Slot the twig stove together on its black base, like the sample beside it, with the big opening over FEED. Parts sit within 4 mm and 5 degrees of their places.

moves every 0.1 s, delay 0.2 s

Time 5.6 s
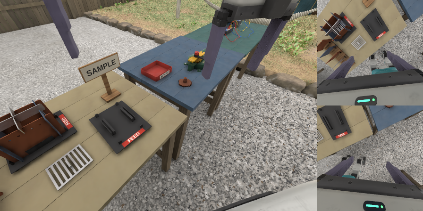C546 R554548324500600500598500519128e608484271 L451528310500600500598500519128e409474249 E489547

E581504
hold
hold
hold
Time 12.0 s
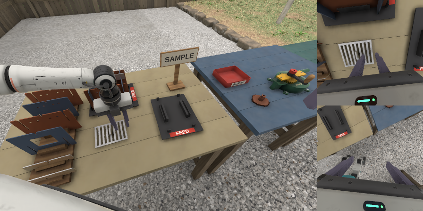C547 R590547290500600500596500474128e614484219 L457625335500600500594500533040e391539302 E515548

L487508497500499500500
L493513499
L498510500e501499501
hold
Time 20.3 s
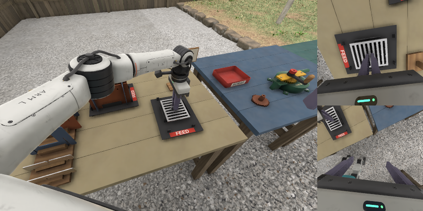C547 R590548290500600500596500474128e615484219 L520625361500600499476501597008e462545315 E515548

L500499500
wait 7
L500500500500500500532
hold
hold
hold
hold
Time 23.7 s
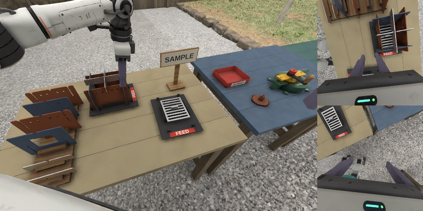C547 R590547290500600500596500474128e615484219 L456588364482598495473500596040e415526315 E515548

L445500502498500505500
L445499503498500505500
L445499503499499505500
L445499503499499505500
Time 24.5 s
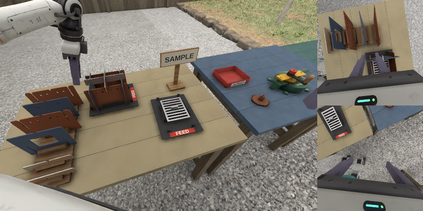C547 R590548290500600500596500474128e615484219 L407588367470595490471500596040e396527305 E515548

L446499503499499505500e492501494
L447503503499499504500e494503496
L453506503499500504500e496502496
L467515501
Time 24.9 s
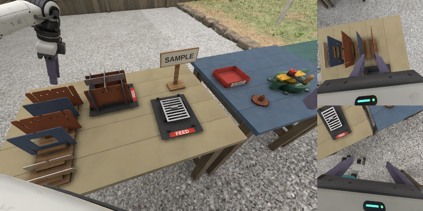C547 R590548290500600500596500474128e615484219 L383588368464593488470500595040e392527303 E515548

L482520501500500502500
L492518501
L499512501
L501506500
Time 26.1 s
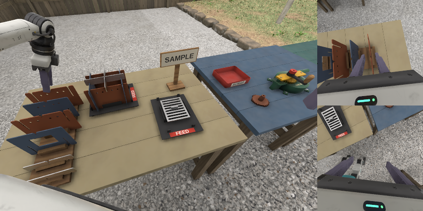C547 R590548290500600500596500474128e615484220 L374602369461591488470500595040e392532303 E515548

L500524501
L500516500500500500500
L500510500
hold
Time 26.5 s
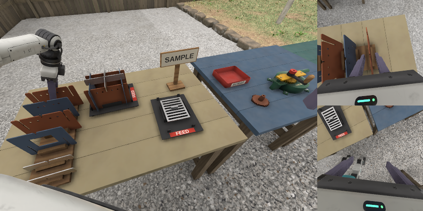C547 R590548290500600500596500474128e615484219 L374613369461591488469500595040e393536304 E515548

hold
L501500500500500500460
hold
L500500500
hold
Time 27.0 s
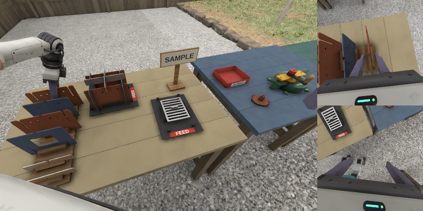C547 R590548290500600500596500474128e615484220 L374614369461591488469500595040e393537304 E515548

hold
hold
hold
L500500499500500500500
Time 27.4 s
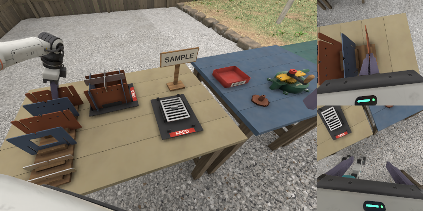C547 R590548290500600500596500474128e615484219 L374614369461591488470500595003e393537304 E515548

hold
hold
L500494500
L500487500
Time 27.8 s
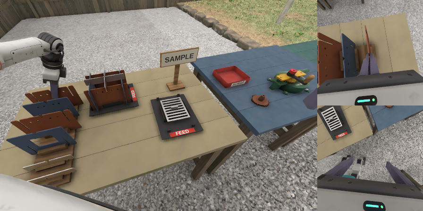C547 R590548290500600500596500474128e615484219 L374614369461591488470499595003e393537304 E515548

L500472500
L501460499
L502449500
L502444500
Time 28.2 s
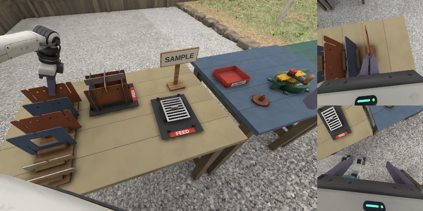C547 R590547290500600500596500474128e615484219 L374604369461591488470500595003e392533303 E515548

L507444500500502500500
L516448500500505501500
L529455500500508501500
L540465499500512500500
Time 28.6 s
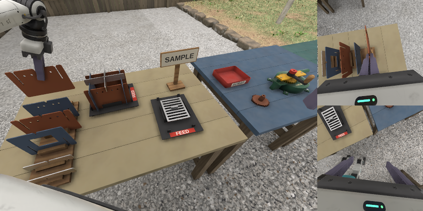C547 R590547290500600500596500474128e615484219 L377581369461591489473500596003e392525302 E515548

L548476499500514500500
L552485499500515500500
L555491499500516500500e510488505
L556495498500516500500e513485506
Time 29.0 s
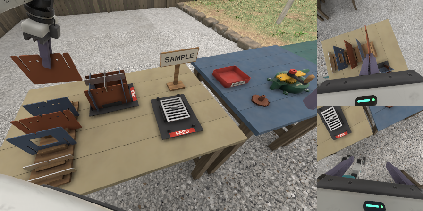C547 R590547290500600500596500474128e615484219 L397570368459591498493499600003e394520302 E515548

L556497498499516500500e517487508
L556499499499516500500e519487508
L555499499500516500500e520487508
L555498498500516500500
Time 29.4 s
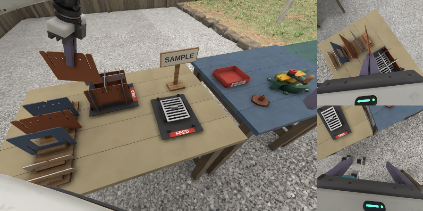C547 R590548290500600500596500474128e615484219 L421569368459591507518500598003e400514305 E515548

L556498498500516500500
L557498499500517500500
L556498499500517500500
L556498498500516500500
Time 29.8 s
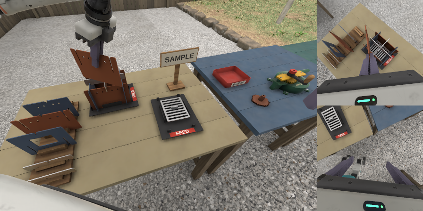C547 R590547290500600500596500474128e615484219 L446569367462591517542500591003e411512310 E515548

L556498498500516500500
L556498498500516499500
L556498498500516499500
L556498498501516500500e536496504
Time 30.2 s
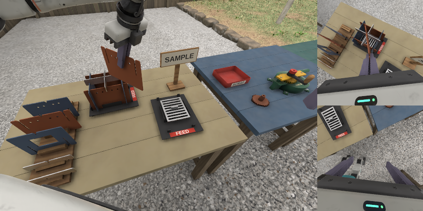C547 R590548290500600500596500474128e614484219 L470569366468591525563500578003e425511314 E515548

L556499498501516500500e537496502
L556501498500516500500e538500501
L555504498500516500500e538504500
L555507498501516500500e538505498
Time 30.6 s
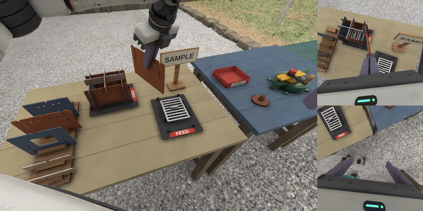C547 R590548290500600500596500474128e615484219 L495570366475591532580500560003e442510316 E515548

L554512498501516500500e537508497
L552518498501515500500e536512496
L547526498501514500500e532518496
L541533498500512500500e528524496
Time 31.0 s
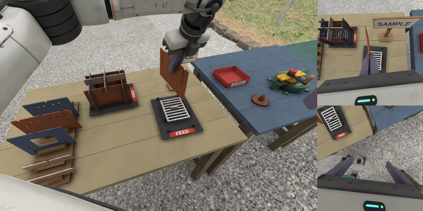C547 R590548290500600500596500474128e614484219 L519576365484591537592500540003e459514314 E515548

L531539499500509500500
L521542500501506499500
L511540500501504499500
L504533500
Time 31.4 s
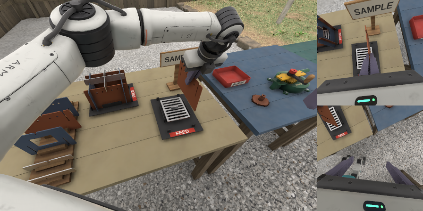C547 R590547290500600500596500474128e614484219 L533593364489591539597500526003e469525313 E515548

L501521500
L500512499
L499504499
hold
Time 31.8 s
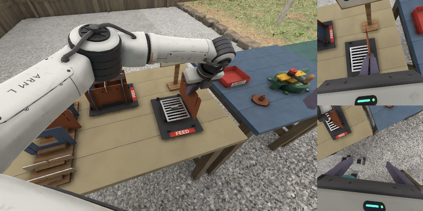C547 R590547290500600500596500474128e614484219 L534604364490591540597500524003e471531313 E515548

hold
hold
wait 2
L500502500501500501500
L500506501
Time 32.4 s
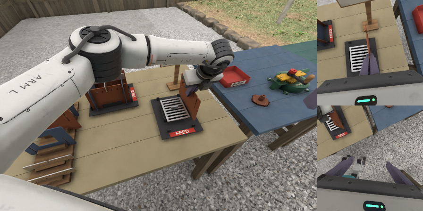C547 R590547290500600500596500474128e614484219 L534605364490591539597500524003e471531313 E515548

L501509500
L500510500
L500512499
L500512499
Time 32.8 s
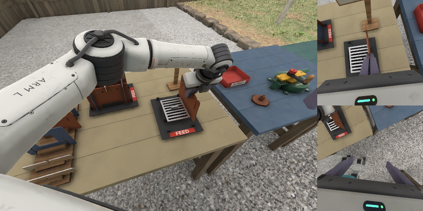C547 R590547290500600500596500474128e614484219 L534609364489591540597501524003e472533313 E515548

L500508499
L500505500
L500502500
hold
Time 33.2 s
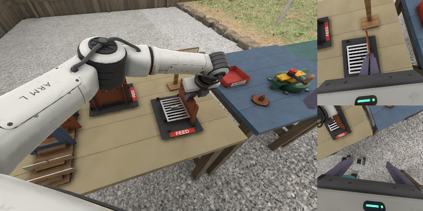C547 R590547290500600500596500474128e614484219 L534614364490591540597500524003e472536312 E515548

hold
L500501500500500500537
hold
hold
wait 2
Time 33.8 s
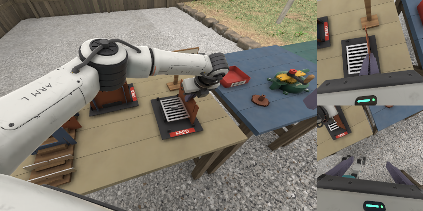C547 R590547290500600500596500474128e615484220 L534614365490591540597500524003e472536312 E515548

hold
hold
hold
L500497500
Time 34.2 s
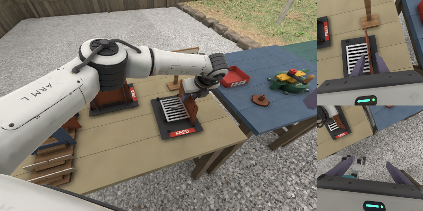C547 R590547290500600500596500474128e615484219 L534614364490591540597500524040e472536312 E515548

L500491500
L500481500
L500471500
L498461499
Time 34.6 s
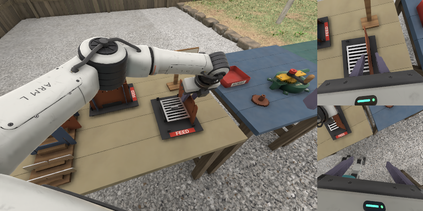C547 R590547290500600500596500474128e614484219 L534611364490591540597500524040e472534313 E515548

L494453498500498500500
L483454496499495500500
L469463493497490499500
L457475490496487499500
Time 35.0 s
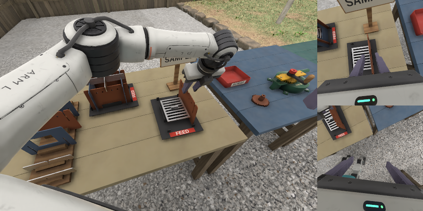C547 R590547290500600500596500474128e614484220 L532593364489591540596500526040e467523314 E515548

L450486489496485499500
L447494488496483498500
L446499487496483498500
L446501487495483498500
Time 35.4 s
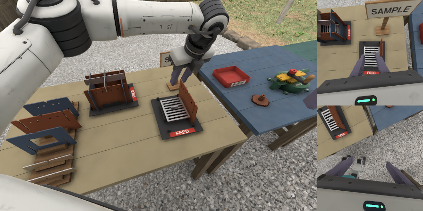C547 R590547290500600500596500474128e615484219 L513584360484593533590499545040e449518317 E515548

L446502486495483498500
L446502487496483498500
L447501487496483498500
L447501487496483497500
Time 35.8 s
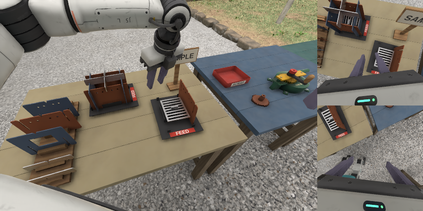C547 R590547290500600500596500474128e615484219 L490584354481595523576499565040e428518317 E515548

L447501487497483497500
L448501487497483497500
L449501487497483497500
L448501488497483497500
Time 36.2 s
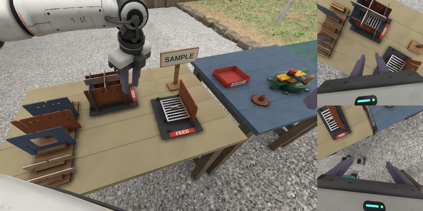C547 R590547290500600500596500474128e615484219 L467584348481597514556499583040e407520311 E515548

L448500488498483497500
L448500487498484497500e460505469
L449500488498484496500
L449500488498483496500
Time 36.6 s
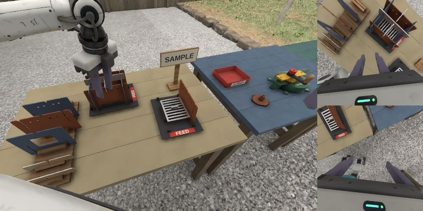C547 R590547290500600500596500474128e615484219 L444584343484599506534499594040e388523298 E515548

L449500488499483496500
L449500489500484497500
L449500489500484497500
L449500489499484496500
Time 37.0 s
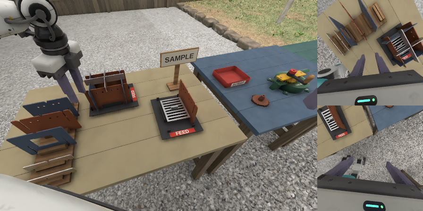C547 R590548290500600500596500474128e615484219 L422584338490600501509499600040e374528282 E515548

L449501489500483496500
L451505489500484497500
L454512490500485497500
L465520493501489498500
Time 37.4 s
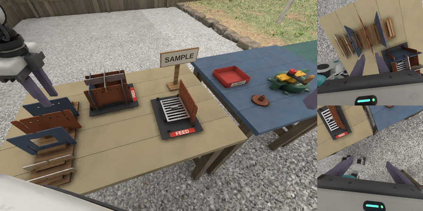C547 R590548290500600500596500474128e615484219 L399585333497600500484500599040e366534267 E515548

L480526496501494499500
L491524499500497500500
L498517500
L500509500
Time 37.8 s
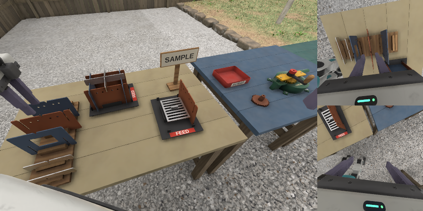C547 R590548290500600500596500474128e615484220 L386594330500600500470500595040e364536259 E515548

L500504499
hold
hold
hold
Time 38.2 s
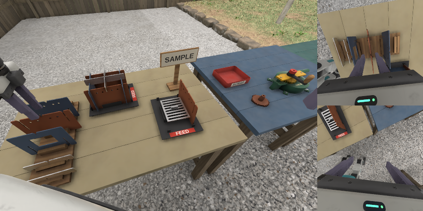C547 R590548290500600500596500474128e615484220 L386597330500600500470500595040e364536259 E515548

L500506501
L499514501
L499523501
L499530502
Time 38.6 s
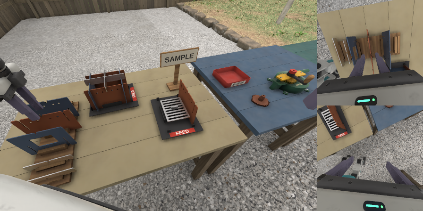C547 R590548290500600500596500474128e615484220 L386600330500600500470500595040e364536259 E515548

L499529501
L500524500e501503500
L500516500e501503499
L500509500e501501499
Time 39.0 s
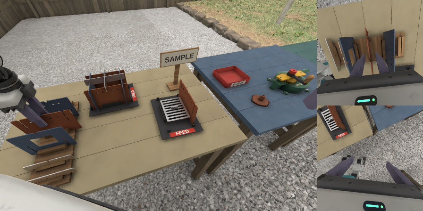C547 R590547290500600500596500474128e615484219 L386612331500600500470500595040e364536259 E515548

L500504500e501501499
hold
hold
L500499500500500500460
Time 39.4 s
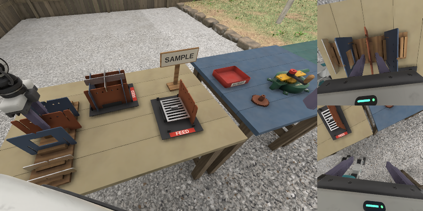C547 R590547290500600500596500474128e615484219 L386615331500600500470500595040e364537259 E515548

hold
hold
hold
hold
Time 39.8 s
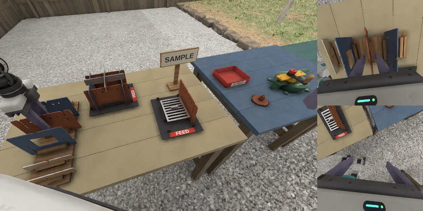C547 R590547290500600500596500474128e615484219 L386615331500600500470500595032e364537259 E515548

hold
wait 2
L500495500
L500487500
L501472500
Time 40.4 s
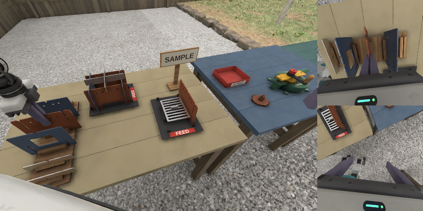C547 R590547290500600500596500474128e615484219 L385615331500600500470500595003e364537259 E515548

L503460501
L508451502501497500500
L516448504501494500500
L527453506500491500500
